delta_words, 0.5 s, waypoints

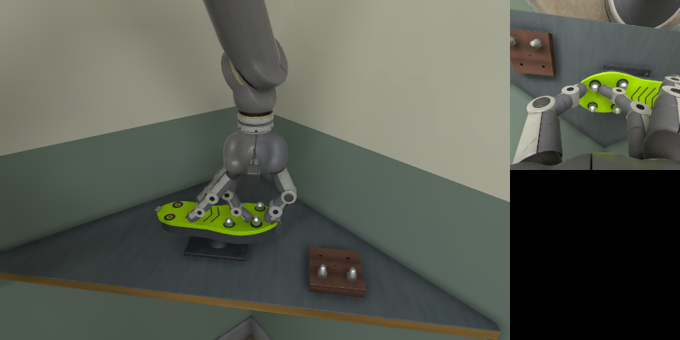R -1 354 492, 0 100 0, -100 0 9, 21, tips 0 -27 175, 30 119 162, 0 18 176, -30 119 162. Base. Camera 461, -1 47 88, 100 1 0

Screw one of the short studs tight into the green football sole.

R down 4 ccw 5 open 5t500502500i500502498m500506502r500506495 B500500500
